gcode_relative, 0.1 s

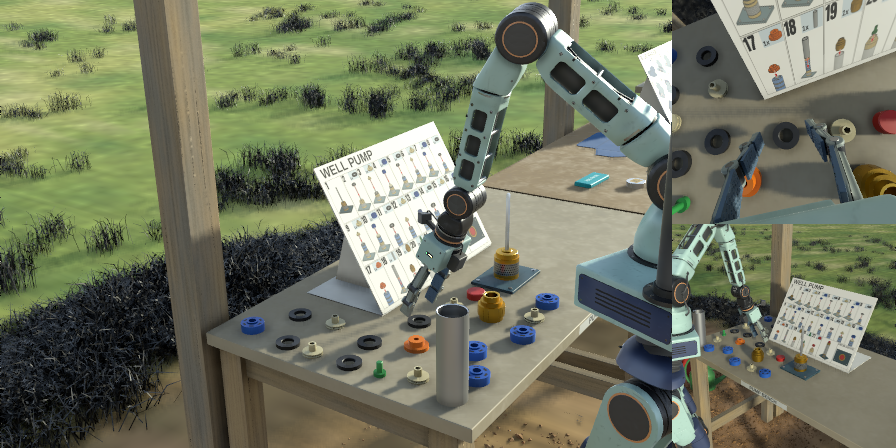R 472 231 856, 40 11 -91, 27 -96 0, 74. Base. Camera -872 1195 1656, 81 -46 -35, -51 -86 -4

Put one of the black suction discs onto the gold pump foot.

G91 G1 X-0.1 Y0.5 Z-7.5 A-0.2 B0.0 C0.0 S73.7
